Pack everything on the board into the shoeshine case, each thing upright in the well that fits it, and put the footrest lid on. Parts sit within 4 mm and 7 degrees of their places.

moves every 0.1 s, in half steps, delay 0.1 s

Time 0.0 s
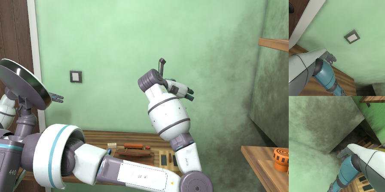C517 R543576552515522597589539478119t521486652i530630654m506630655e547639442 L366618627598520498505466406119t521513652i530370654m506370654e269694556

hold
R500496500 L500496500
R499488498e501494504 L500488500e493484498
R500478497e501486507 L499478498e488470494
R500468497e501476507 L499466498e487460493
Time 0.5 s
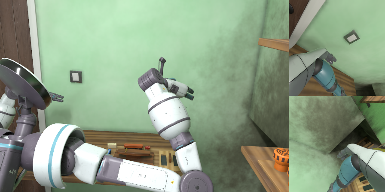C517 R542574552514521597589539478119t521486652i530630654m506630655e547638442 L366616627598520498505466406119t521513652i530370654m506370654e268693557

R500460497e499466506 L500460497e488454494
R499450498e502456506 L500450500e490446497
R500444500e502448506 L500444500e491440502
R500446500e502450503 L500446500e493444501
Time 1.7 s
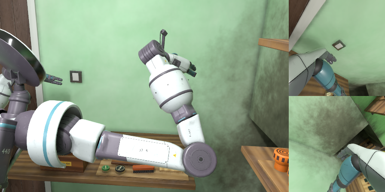C517 R542545551515521597589539478119t521486652i530630654m506630655e547612444 L366587627598520498505466406119t521513652i530370654m506370654e264662555

R502458499e500460500 L500458500e498452494
R499456498e500458500 L500456500e498452494
R499454498e499456498 L500454500e498450494
R499454498e499456498 L499452498e497448492
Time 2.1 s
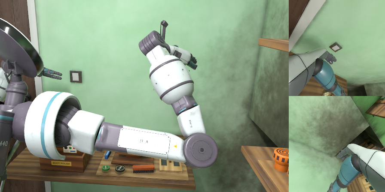C517 R542536551514521597589539478119t521486652i530630654m506630655e547603444 L366577627598520498505466406119t521513652i530370654m506370654e263652554

R502454499501500502500e499456498 L499454498501500502500e495448491
R500454497e499456498 L500454500e495448491
R500456500e499456498 L500456500e497448490
R500458500e497458500 L500460500e497452487
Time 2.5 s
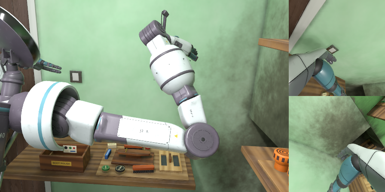C517 R542526551514520597589540479119t521486652i530630654m506630655e547594444 L366567627598520498505467406119t521513652i530370654m506370654e263641553

R500460500e497460500 L500460500e498452484
R501464502e496464501 L500464500e498452481
R502472503e494472502 L498472501e496456475
R501484504497500500500e493486508 L500488503497500500500e497468477
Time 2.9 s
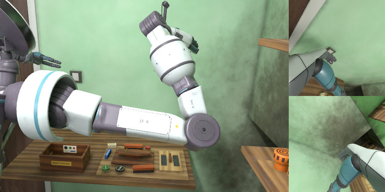C517 R542518551514520597589540479119t521486652i530630654m506630655e546585444 L366560626598520498505467406119t521513652i530370654m506370654e262631550

R501496504e495498514 L501500504e496482485
R501506507e499504511 L502508503e498496494
Re501502504 Le498500501
L500492500
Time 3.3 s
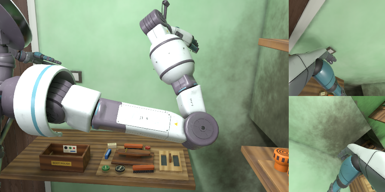C517 R543518553514522597589539478119t521486652i530630654m506630655e545585446 L366560627598520497504465406119t521513652i530370654m506370654e261627546

R499494496
hold
Rm500499500
Ri497500500m500482500
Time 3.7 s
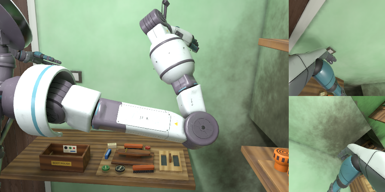C517 R543518552514521597589539478119t521486652i530630654m506630655e545585446 L366560627598520497504466406119t521514652i530370654m506370654e261627546

Ri494500500m500450485
Ri493500499m502433457
Ri495500499m503447443
Rm503475456
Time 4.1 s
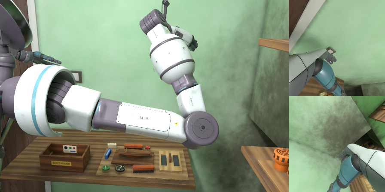C517 R543518552514521597589539478091t521486652i523629653m507568626e545585446 L366560627598520497505466406119t521513652i530370654m506370654e261626546

hold
Rm500499494
Rm500500498
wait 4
R494506502498496497500t500503501i499495502
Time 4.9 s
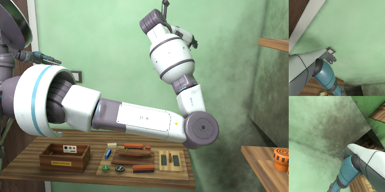C517 R543517552514521597589539478085t521486652i522629653m509554593e545585446 L366560627598520497504466406119t521513652i530370654m506370654e261626546

R485514507494492495500t500505501
R473530511490488490500t500504501 L500500500
R465544514489482486500i500496501
R456562519486476483500i501500500
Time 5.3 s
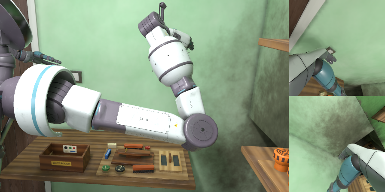C517 R539521553510525596592535481078t522491653i521625654m509554593e545587446 L366559627598520497504466406119t521514652i530370654m506370654e261626546

R452574523482474481500t500501500i500501500
R447580523481472479500
R444580523481470479500
R444580523482470481500e481552485
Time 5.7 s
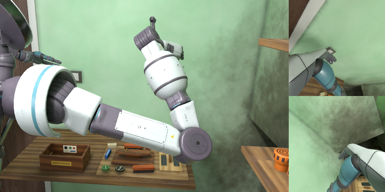C517 R528538558495537593598519497077t522492653i521624655m509554593e542600447 L366560627598520497505466406119t521514652i530370654m506370654e261626546

R446580525482472481500e484544480
R446582525481472479500e485538481
R446586525481472479500e485536481
R446584525482470481500e487528477
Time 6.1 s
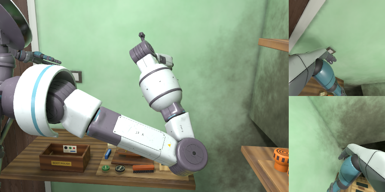C517 R516555563484551585599505516077t522492653i521623655m509554593e538609444 L366560627598520497505466406119t521513652i530370654m506370654e261626546

R444584526482470481500e490520477
R443586524482470481500e494510479
R443586524481472479500
R444588526481472479500
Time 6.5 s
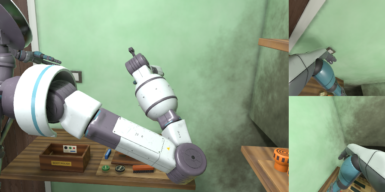C517 R503574568476564573593494536077t522492653i521623655m509554593e536613440 L366560627598520497505466406119t521514652i530370654m506370654e261626546

R444586526484472480500
R443590527482470481500
R443590527482470481500
R444590526481472479500
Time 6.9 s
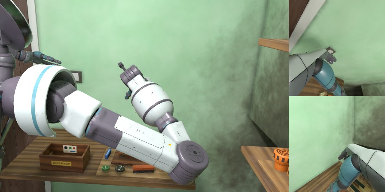C517 R491593572473577558582487556077t522492653i521623655m509554593e537610438 L366559627598520497505466406119t521514652i530370654m506370654e261626546

R444590526481472479500
R443592527482472481500
R443592527482472481500
R444594526482472481500
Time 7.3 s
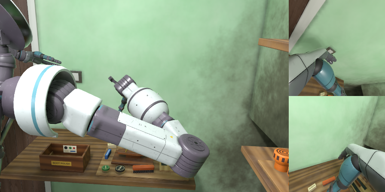C517 R479613577475587542567484573077t522492653i521623655m509554593e539607443 L366560627598520497505466406119t521514652i530370654m506370654e261626546

R445594527482472481500
R444594526484474482500
R444594526484474482500
R443596524484474482500
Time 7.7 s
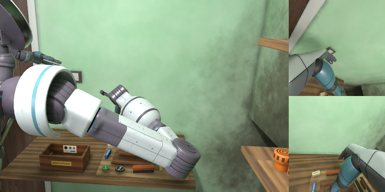C517 R468633582481595526549486586077t522492653i521623655m509554593e534616455 L366560627598520497505466406119t521513652i530370654m506370654e261626546

R446596525484474482500
R447598523485476481500e466542547
R450598521485476481500
R454596518486478485500
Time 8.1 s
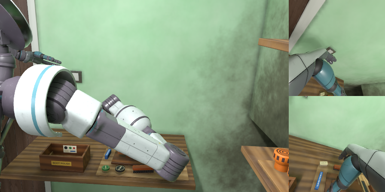C517 R457653586491599512531491595077t522492653i521623655m509554593e527627465 L366559627598520497505466406119t521513652i530370654m506370654e261626546

R458592518487480487500
R467580513491486489500
R476566508494490492500
R488550504498494497500
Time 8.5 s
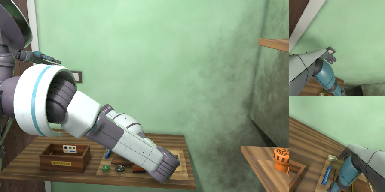C517 R449671589499600503518498598077t522492653i521623655m509554593e520635473 L366560627598520497505466406119t521514652i530370654m506370654e261626546

R494534502499496498500
R497518500
R500506500
hold
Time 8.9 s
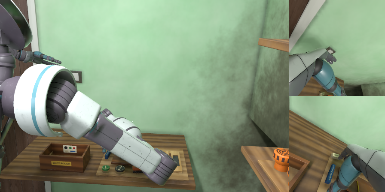C517 R448677589500600501515499599077t522492653i521623655m509554593e517637473 L366559627598520497505466406119t521514652i530370654m506370654e261626546

hold
R501534507t500503500i500499500e498504497
R501564514501498502500t500506500i500496500e492512493
R500566510t500509500i500493499
R499542506t500510500i500494499
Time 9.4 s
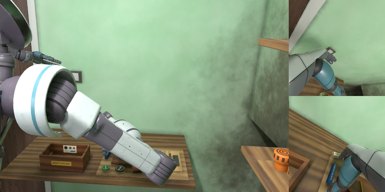C517 R448684591500600502515498599071t522495653i522618656m509554593e517638473 L366559627598520497505466406119t521514652i530370654m506370654e261626546

R500520503t500511500i500496498
R500510500t500511500i500495499
Rt500511500i500493500
R500502500t500499500i500490500
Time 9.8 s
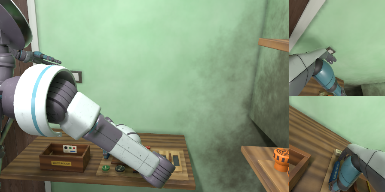C517 R448690591500600502514498599055t522507653i522611655m509554593e515640472 L366559627598520497504466406119t521513652i530370654m506370654e261626546

Rt500503500i500495500m500500499
Rt500509500i501491500m500500496
Rt500517500i501489501
R500498500i501488501m500500496
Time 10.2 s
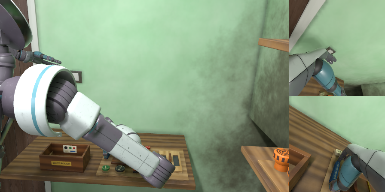C517 R448690591499600502515498599053t522508653i521608654m509554592e515640472 L366560627598520497504466406119t521513652i530370654m506370654e261626546

R500486500500498500500t501517499i501485500m500500496
R499472498m500500496
R492450496502492499500m500500496
R483434488502484496500m500500496
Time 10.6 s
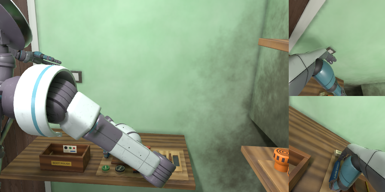C517 R448687591499600502514498599051t522510653i521609655m509555586e516639472 L366559627598520497504466406119t521514652i530370654m506370654e261626546

R475428481503474495500
R469436476503466495500m500500496
R463450473505462496500e530462502
R463458473505462496500e527464502
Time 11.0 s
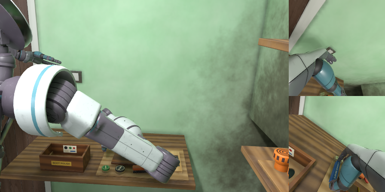C517 R444674588502600505497495600051t522510653i521608655m509555582e520634473 L366559627598520497504466406119t521513652i530370654m506370654e261626546

R463468473505462496500m500501498e522470498
R465472474505462496500e517472499
R463480473505462496500e516474501
R463482473502462496500
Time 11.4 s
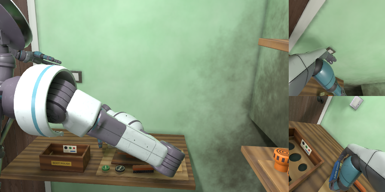C517 R436666583504599510470492595052t522510653i521608655m509555579e525627473 L366559627598520497504466406119t521514652i530370654m506370654e261626546

R462486474502462496500
R462486474502462496500
R462490474499460496500
R465490474499460496500
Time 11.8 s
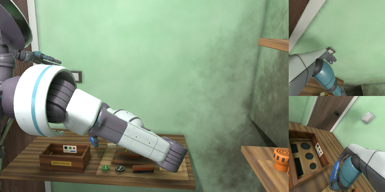C517 R428663577505599513445492583052t522510653i521608655m509556579e527623474 L366559627598520497504466406119t521513652i530370654m506370654e261626546

R465494474498462494500
R463496473498462494500
R462496474496462495500
R463498476495462494500
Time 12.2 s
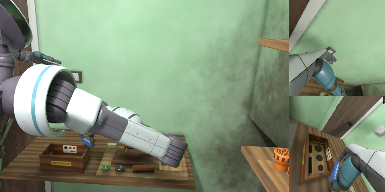C517 R421662572506599514424495565052t522510653i521608655m509556579e528620479 L366559627598520497505466406119t521514652i530370654m506370654e261626546

R463498476494462492500
R462500474494462492500
R462502474495464494500
R463504476497464492500
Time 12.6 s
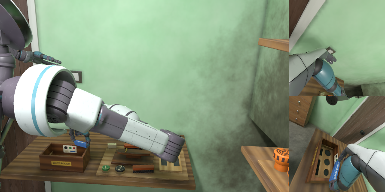C517 R413661566507599513409501542052t522510653i521608655m509556579e526620486 L366559627598520497505466406119t521513652i530370654m506370654e261626546

R464506477495464491500
R467506477495466491500
R472508481496472495500
R478510484498480497500
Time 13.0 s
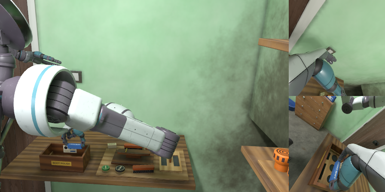C517 R406662561510599513402508517052t522510653i521608655m509556579e522620494 L366559627598520497505466406119t521514652i530370654m506370654e261626546

R484510490498486497500
R489508493499490498500
R495506497
hold
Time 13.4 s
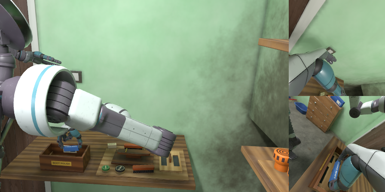C517 R402664559510599514401510505052t522510653i521608655m509556579e519622497 L366559627598520497505466406119t521514652i530370654m506370654e261626546

hold
hold
R500512500499500498500
R500528500
R500548500499500498500e497510492
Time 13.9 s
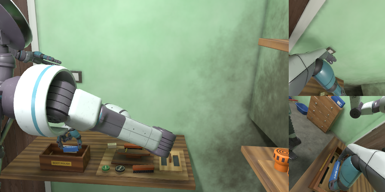C517 R402665558511599513401510505052t522510653i521608655m509556579e519622497 L366559627598520497504466406119t521514652i530370654m506370654e261626546

R502560499
R502562499499500498500
R502556499
R500544500
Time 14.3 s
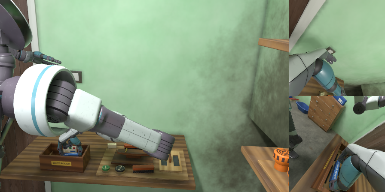C517 R402677558511599512401511505052t522510653i521608655m509556579e518625495 L366560627598520497505466406119t521513652i530370654m506370654e261626546

R500536500
R501526502
R502516499
R498508497
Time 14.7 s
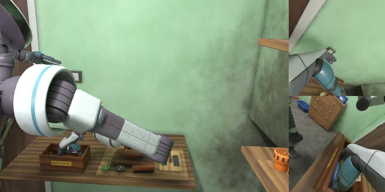C517 R402685558512599512401511505052t522510653i521609655m509556579e517628493 L366559627598520497505466406119t521513652i530370654m506370654e261626546

R496506495
R496506501493502501500
R497506505486502501500
R497508510482502499500
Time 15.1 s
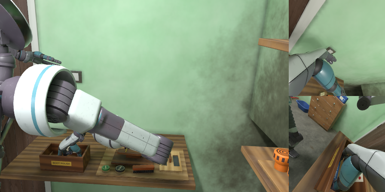C517 R402686558512599510401511505052t522510653i521609655m509556579e516629493 L366559627598520497504466406119t521514652i530370654m506370654e261626546

R499510508482502499500
R499506506488502501500
hold
hold
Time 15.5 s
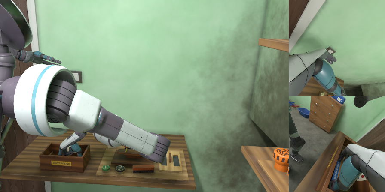C517 R402688559511599499401512505052t522509653i521608655m509556579e514629497 L366560627598520497505466406119t521513652i530370654m506370654e261626546

Rt500512500i501489500
Rt500504500i500496500
Rt500499500i500501500
R498500501
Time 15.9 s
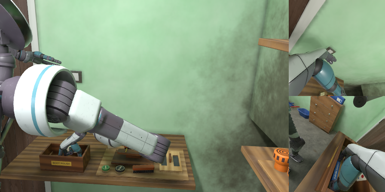C517 R402688559511599499401511505053t522508653i521608655m509556579e514629497 L366559627598520497505466406119t521513652i530370654m506370654e261626546

Ri500501500
Rt500499500i500501500
Rt500497500i500503500
R497498500t500493500i500505500m500499504
R497488500t499493500m500500507
R500474500t499493500i500502500m500501508
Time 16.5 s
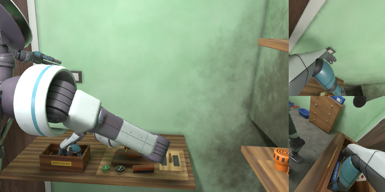C517 R401688559511599499401511505057t522506653i521612655m509555579e513630497 L366559627598520497505466406119t521514652i530370654m506370654e261626546

R498454504m500500508
R494438505t500499500m500499506
R488418507m500499505
R493412508t500502500
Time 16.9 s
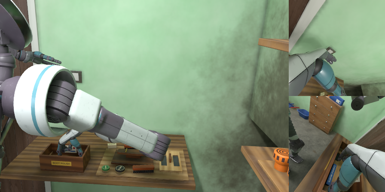C517 R401679560511599499401511505064t521500653i521614655m509555590e514627500 L366559627598520497504466406119t521513652i530370654m506370654e261626546

R530436499507504502500m500500502
R575472489515508506500e570458427
R601492480520510510500e588450388
R607494478522510508500t500501500
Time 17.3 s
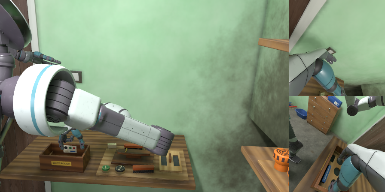C517 R406666560510599504401509508062t521501653i521614655m509554593e520620496 L366560628598520497504466406119t521513652i530370654m506370654e261626546

R604496480519510505500
R600500482515510503500
R600502485511512501500
R599504484507512499500
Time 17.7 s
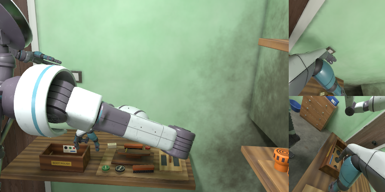C517 R427665556506598517401503516062t521502653i521614655m509554593e536608472 L367559627598520497504466406119t521514652i530370654m506370654e262626546

R600508482504512499500
R602514484504512499500
R600520485506512498500
R595526485507512499500
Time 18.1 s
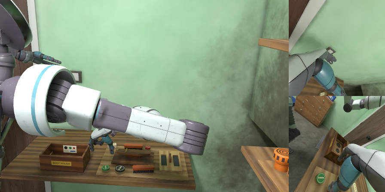C517 R448667553507598521403502525062t521502653i521614655m509554593e543593454 L366559627598520497504466406119t521513652i530370654m506370654e261626546

R585536485508510501500
R573544486508508501500
R551548491507506499500
R533546497
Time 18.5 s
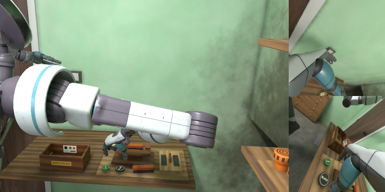C517 R466674550508596526405500532062t521502653i521614655m509554593e546582443 L366559627598520497504466406119t521514652i530370654m506370654e261626546

R516538498503502500500
R507528499
R502516499
hold
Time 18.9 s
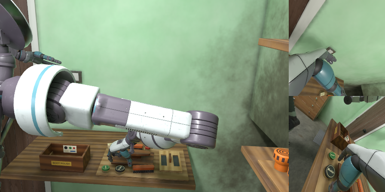C517 R471682549509596528406499534062t521502653i521614655m509554593e546582441 L366560627598520497505466406119t521513652i530370654m506370654e261626546

hold
hold
R499520498t500504500i500497500
R498540497503498500500t500507500i500493500
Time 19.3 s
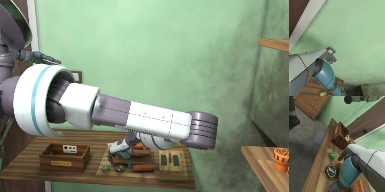C517 R471683549509596528406499534061t521502653i521614655m509554593e546582442 L366559627598520497504466406119t521513652i530370654m506370654e261626546

R498542497t500510500i500491500
R499526498501500502500t500511500i500490500
R500512500t500511500i500489500
Rt500510500i500489500
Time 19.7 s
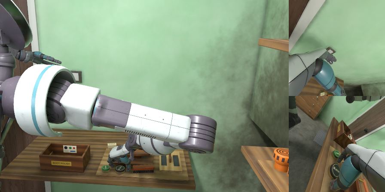C517 R470690549508595529406498534045t521514653i521603655m509554593e545586442 L366559627598520497505466406119t521513652i530370654m506370654e261626546

R500502500t500509500i501489500
Rt500509500i501489500
Rt500509500i500499500
Rt501500500i500497500
